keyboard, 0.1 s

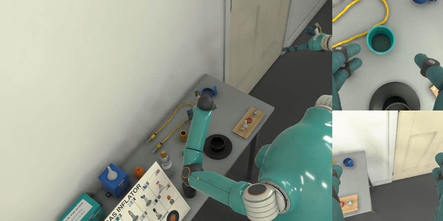R 432 1243 1267, -55 49 67, 76 -4 65, 126, tips 0 -75 146, 12 74 147, -12 74 147. L 1 1516 1114, -9 88 46, 96 -4 26, 76, tips 0 48 146, 12 -45 147, -12 -45 147. Base. Camera 1637, -9 80 60, 99 11 0

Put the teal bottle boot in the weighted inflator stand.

L> a2 f5 w3 k1 q1 z10
